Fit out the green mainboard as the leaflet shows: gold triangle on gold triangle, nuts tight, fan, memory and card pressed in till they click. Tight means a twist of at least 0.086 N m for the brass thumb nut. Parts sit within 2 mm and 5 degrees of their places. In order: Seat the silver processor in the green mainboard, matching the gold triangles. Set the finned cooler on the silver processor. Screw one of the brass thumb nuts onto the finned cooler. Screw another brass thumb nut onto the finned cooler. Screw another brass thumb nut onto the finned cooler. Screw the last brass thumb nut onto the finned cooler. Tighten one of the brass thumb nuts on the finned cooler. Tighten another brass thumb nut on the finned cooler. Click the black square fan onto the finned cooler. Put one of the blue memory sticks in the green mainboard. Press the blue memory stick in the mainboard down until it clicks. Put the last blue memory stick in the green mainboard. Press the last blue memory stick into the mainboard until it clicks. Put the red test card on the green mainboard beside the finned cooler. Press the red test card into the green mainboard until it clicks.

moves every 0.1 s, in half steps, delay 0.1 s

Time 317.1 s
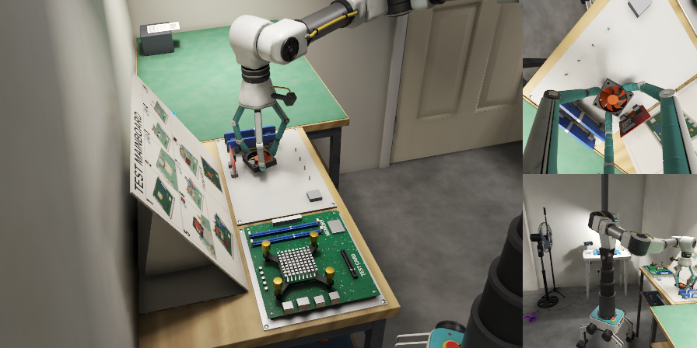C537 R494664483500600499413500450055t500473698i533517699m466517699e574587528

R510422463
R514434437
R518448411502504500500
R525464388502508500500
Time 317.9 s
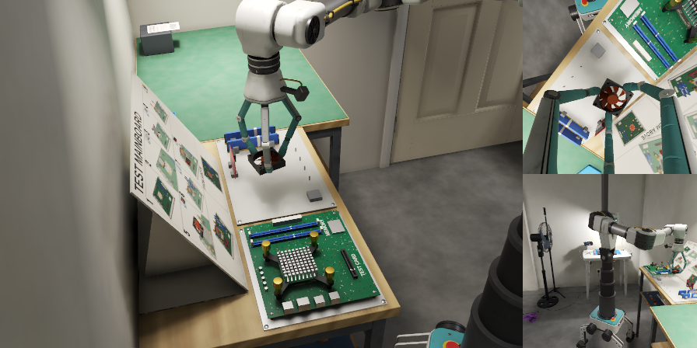C537 R500649456500600500410500457055t500473698i533516699m466517699e566581521

R529498366500518500500e456508430
R531498366500518500500e459512426
R531498366498518500500e459512420
R531498366498518500500e462510416
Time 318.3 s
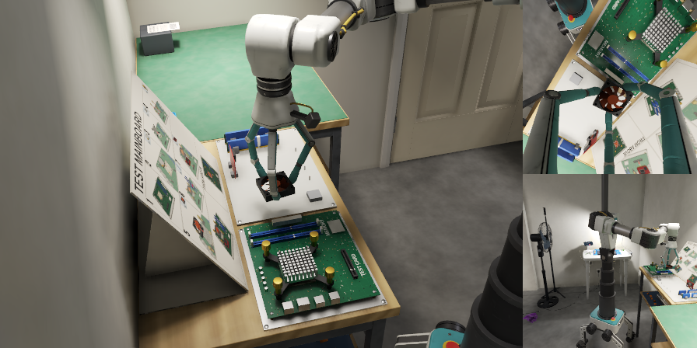C537 R505649431500600500405500468055t500473698i533517699m466517699e557583506

R531498366498516500500
R529500368500514500500
R528502372500510500500
R525506386500508500500
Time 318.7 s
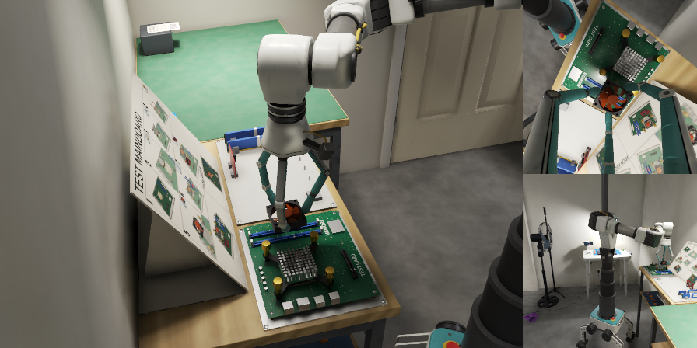C537 R509649412500600500403500476055t500473698i533517699m466517699e552584495

R521510410
R514514437
R509516465
R505516484i475492494m525492494
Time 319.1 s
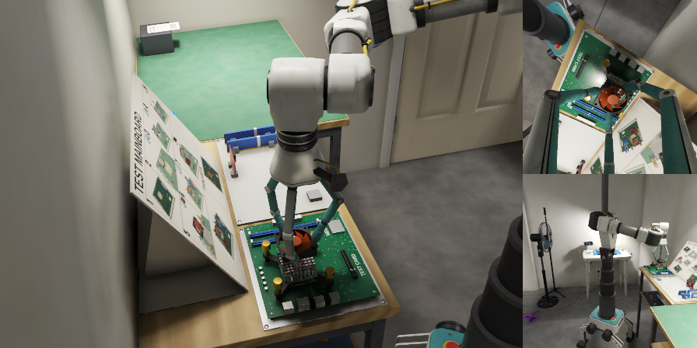C537 R512651397501600500402501478055t500473698i533517699m466517699e549586481

R503512494
R502508496
R500504498
R502502498
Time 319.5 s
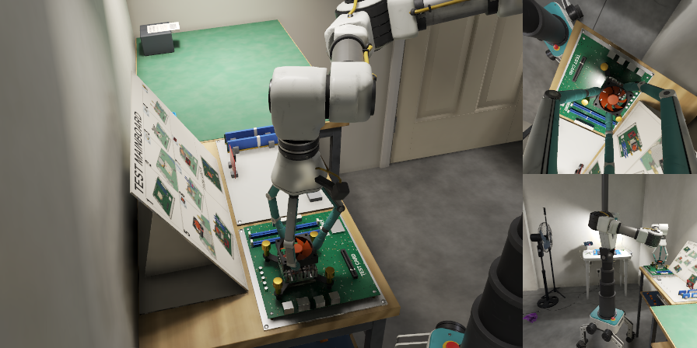C537 R512654396500600500402500478055t500474698i533517699m466518699e549587480

hold
R502500498
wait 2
R502500498
R502504498
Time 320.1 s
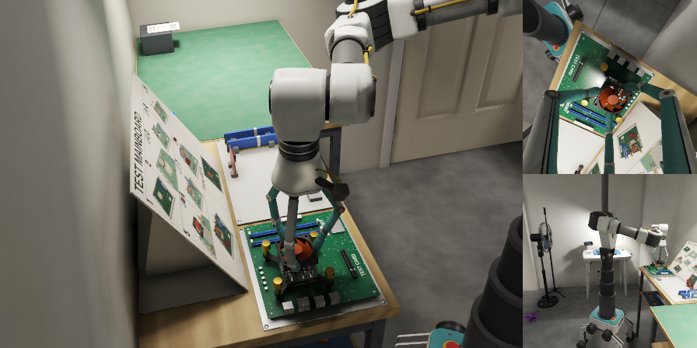C537 R512654396500600500402500478055t500474698i533517699m466518699e549588480

R502508498
R502510498
R502512498
R502514498
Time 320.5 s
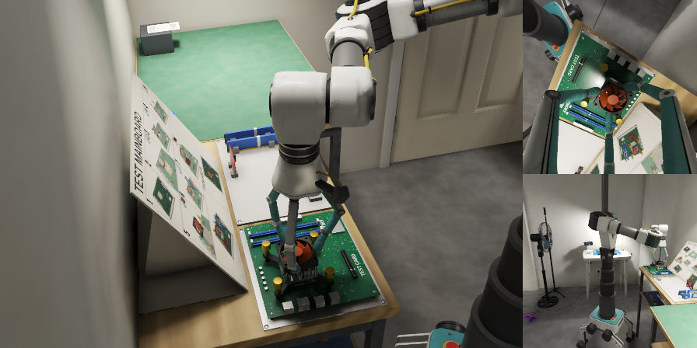C537 R513656396501600500402500478055t500474698i533517699m466518699e549589480

R502512498
hold
Rt500509499m525492495
R500502498
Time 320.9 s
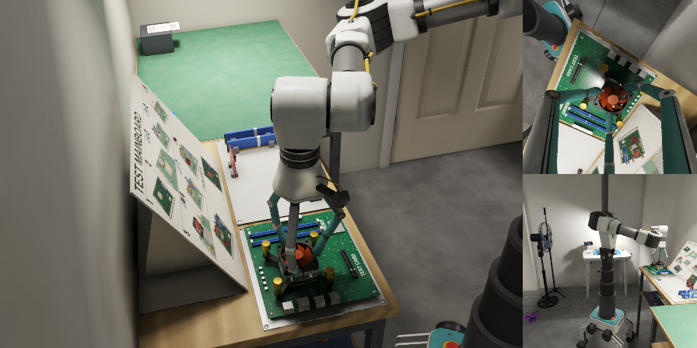C537 R513657396500600500402500478055t500473698i533517699m466518699e549589480

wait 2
R500504498t500522493i458483486m541483487
R500506498t500539484i439472471m561472472
R500510498t500544480i434468464m566468465
R500514498t500542481i434468464m567468465
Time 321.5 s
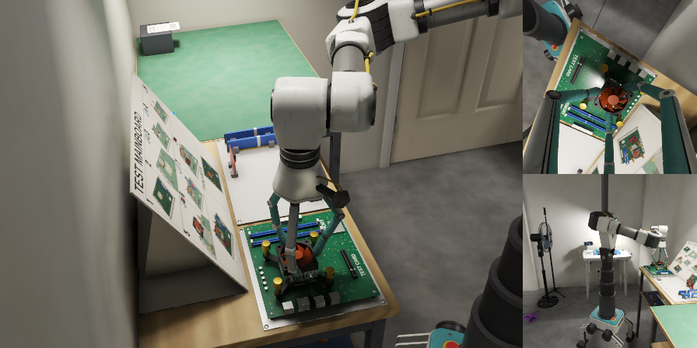C537 R513658396500600499402500478053t500475698i532517699m467517699e550590480

R500518498t500541482i434468464
R492518497t500534486i432477465m568476465
R488520497t500531488i431480465m569479465
R488524495t500536484i437476469m563476469
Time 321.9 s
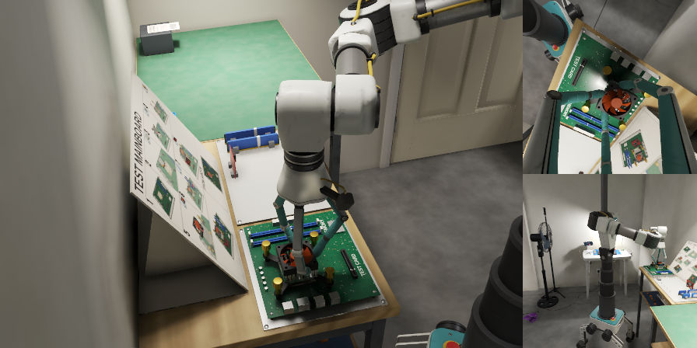C537 R514659396500600500402500478044t500482694i532506696m467507697e550591480

R488528495
R488528497
R490528497
hold
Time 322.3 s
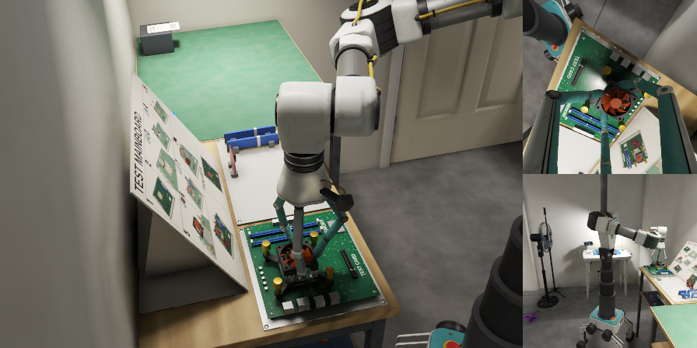C537 R514659396500600499402500478044t500481694i532505696m467505696e550591479

hold
R488518497
R488510497
R488502497
R490494497
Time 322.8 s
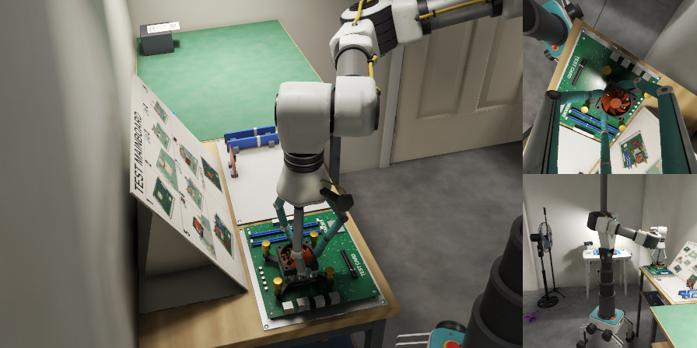C537 R514659396501600500403501478044t500481694i532505696m467505696e550591479

R490492495
R490492495
R490492495
hold
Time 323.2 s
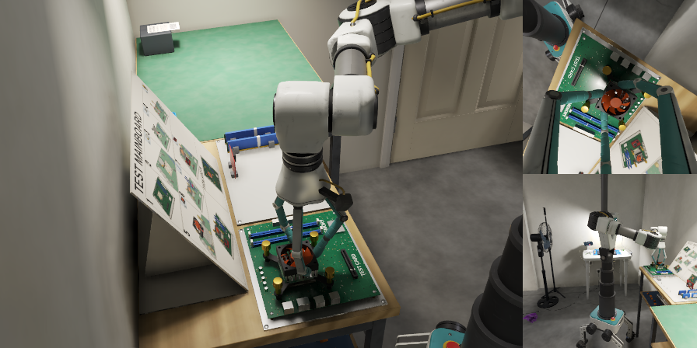C537 R514659396501600500402501478044t500481694i532505696m467505697e550591480

hold
Rt500519493i466487489m534487489
Rt500499500i500500501m500500501
Ri500501500m499500500
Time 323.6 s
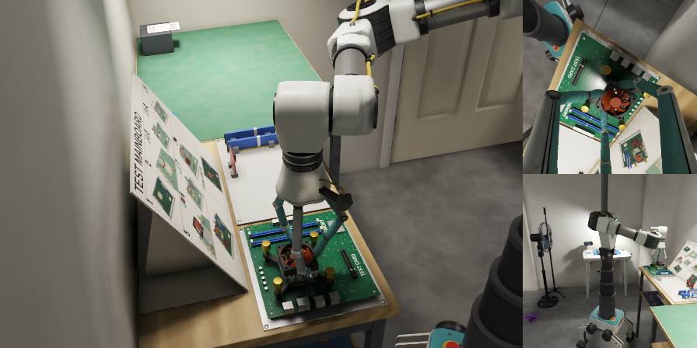C537 R514659396501600500402501478045t500480694i533505696m466505697e550591480

Rt500501500i501502500m499502500
Rt500502499
Rt500501499i501502500m499502500
Rt500489501i506510501m495510501
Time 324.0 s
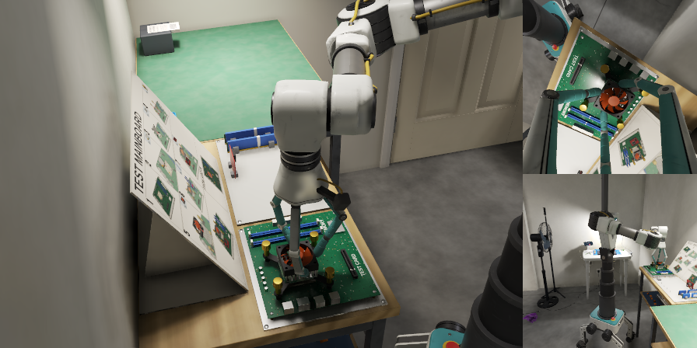C537 R513658396501600500402501478053t500474695i535506697m463506697e550590480

R498496498t500482503i507515502m494515502
Rt500482504i503512502m497512502
Rt500492502i499506501m501505501
Rt500499501i497502501m503501501
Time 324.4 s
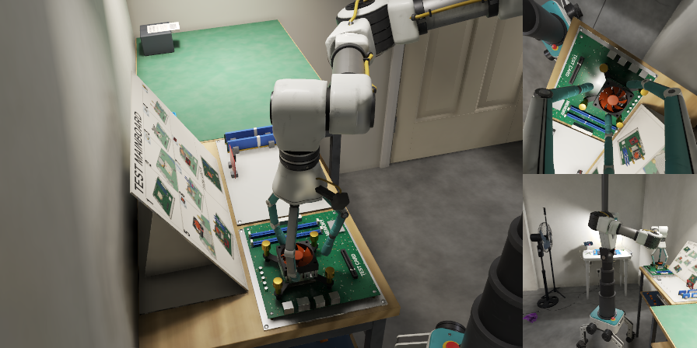C537 R513658396500600500402500478078t500455699i540521699m459521699e550590480

Rm503501500
hold
hold
R502482498e496484502
R500466500t500503500i497499500m502499500
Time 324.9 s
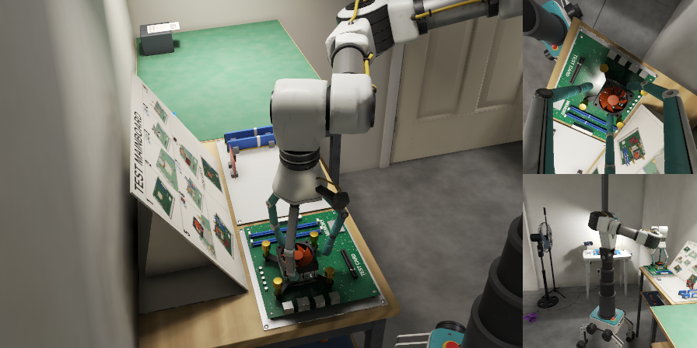C537 R513658396500600500402500478075t500456699i538522700m462522699e550590480

R496456518t500508500i492496500m507496500
R492458539500498500500t500512500i489494500m510494500
R485472571500492500500t500512500i489494500m510494500
R477482596500484500500t500512500i489494500m510494500
